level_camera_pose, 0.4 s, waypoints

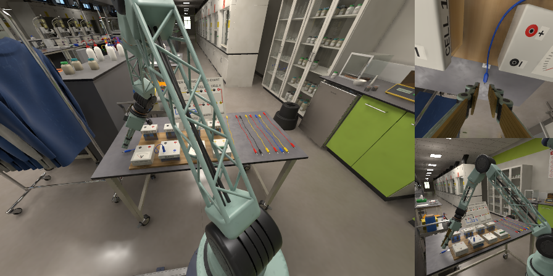R -511 575 654, -55 83 -12, 22 0 -98, 26. Base. Camera 645, 0 63 78, 100 0 0
R372644413445583488522500402026 B500500500

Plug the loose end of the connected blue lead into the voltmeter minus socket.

R373653413447584488521500402026
